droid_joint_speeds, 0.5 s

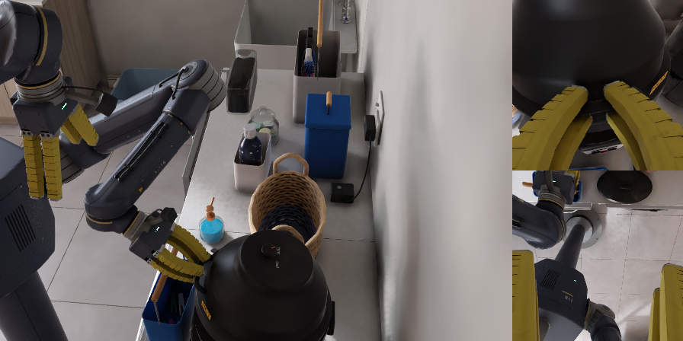R joints 158 0 -124 53 -80 148 143, 447 0 689, 0 0 -100, 39 -92 0, 110. L joints 125 30 -110 134 -156 116 87, 559 161 338, 78 24 -58, 35 -93 8, 15. Camera 1090 -393 1282, -43 62 -66, 83 55 -2

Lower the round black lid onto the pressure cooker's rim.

[0.00, 0.00, 0.00, 0.00, 0.00, 0.00, 0.00, 0.00, -0.02, -0.14, -0.23, 0.12, -0.13, -0.04, 0.34, 0.83]
